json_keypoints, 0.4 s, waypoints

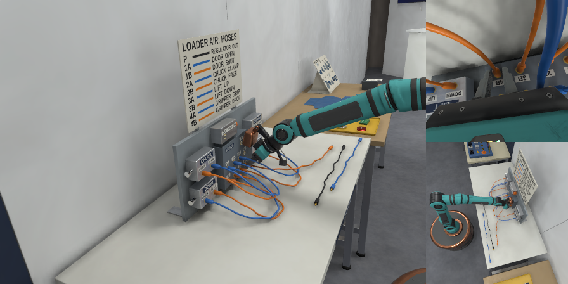R 833 157 60, 69 16 -71, -23 97 0, 24. Camera 63 1135 650, 66 -66 -36, -73 -68 -8
{"arm": {"points": [750.6, 137.7, 145.2, 838.0, 135.2, 60.1, 828.1, 178.2, 60.0]}}

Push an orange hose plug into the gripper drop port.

{"arm": {"points": [735.3, 135.4, 162.1, 822.7, 130.4, 77.1, 813.9, 173.6, 77.0]}}
